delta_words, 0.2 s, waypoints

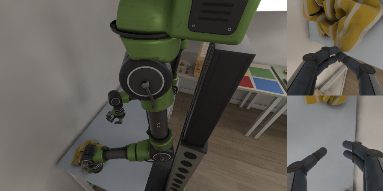R -219 773 615, -47 87 18, -81 -50 31, 33, tips 0 -26 145, 12 24 147, -12 25 147. L -333 865 335, -57 79 22, 74 61 -28, 0, tips 0 10 144, 12 -1 146, -12 -2 146. Base. Camera 1760, 0 66 75, 100 0 0

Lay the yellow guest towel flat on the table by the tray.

R down 6 tipaway 0 open 1t500500500i500501500m500500500 L right 0 tipaway 0t500476486i500519489m500518490 B500500500
